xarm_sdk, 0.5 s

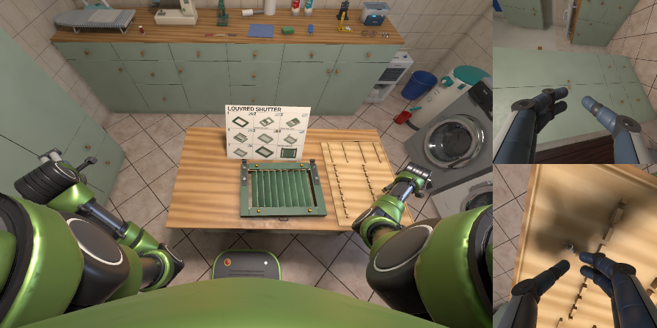R 453 -692 66, -3 1 -100, -42 91 3, 14, tips 0 -16 146, 12 15 146, -12 15 146. L 391 588 423, 64 72 -26, -20 -17 -96, 20, tips 0 19 146, 12 -18 147, -12 -18 147. Base. Camera 99 0 931, 49 1 -87, 2 -100 0
right.set_servo_cartesian([452.6, -691.7, 65.6, 178.5, -1.2, -155.4])
right.set_gripper_position(91)
right.move_thumb(0.0, -15.9, 145.6)
right.move_index(11.5, 14.9, 146.5)
right.move_middle(-11.5, 14.5, 146.2)
left.set_servo_cartesian([390.9, 588.0, 423.1, -105.0, 2.4, -42.4])
left.set_gripper_position(135)
left.move_thumb(0.0, 18.9, 145.7)
left.move_index(11.5, -18.3, 147.1)
left.move_middle(-11.5, -18.3, 147.1)
base.move(0.0, 0.0, 0.0)

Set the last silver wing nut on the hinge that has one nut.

right.set_servo_cartesian([452.8, -690.7, 61.5, 178.8, -0.7, -155.3])
right.move_thumb(0.0, -15.5, 145.2)
right.move_index(11.5, 15.0, 146.4)
right.move_middle(-11.5, 13.9, 146.2)
left.set_servo_cartesian([391.1, 588.2, 422.9, -105.1, 2.3, -42.3])
left.move_thumb(0.0, 18.8, 145.7)
left.move_index(11.5, -18.2, 147.1)
left.move_middle(-11.5, -18.2, 147.1)
